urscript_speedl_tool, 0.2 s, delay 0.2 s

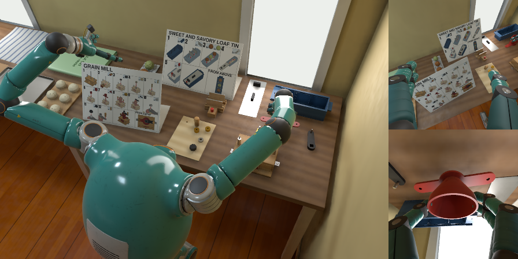R 363 1234 1091, 16 90 41, -93 0 37, 74, tips 0 -48 145, 12 42 146, -12 44 147. L -378 826 1094, 46 61 64, 71 18 -68, 126, tips 0 75 145, 12 -74 147, -12 -74 147. Base. Camera 1338, -3 77 63, 100 4 0

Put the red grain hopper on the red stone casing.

speedl(in_tool([0.010, 0.035, -0.159, 0.00, 0.00, 0.00]), a=5) # right
rq_move(134) # right
set_thumb([0.000, 0.000, 0.000]) # right
set_index([0.000, 0.000, 0.000]) # right
set_middle([0.000, 0.000, 0.000]) # right
speedl(in_tool([0.000, 0.000, 0.000, 0.00, 0.00, 0.00]), a=5) # left
rq_move(0) # left
set_thumb([0.000, 0.000, 0.000]) # left
set_index([0.000, 0.000, 0.000]) # left
set_middle([0.000, 0.000, 0.000]) # left
set_base([0.000, 0.000, 0.00])
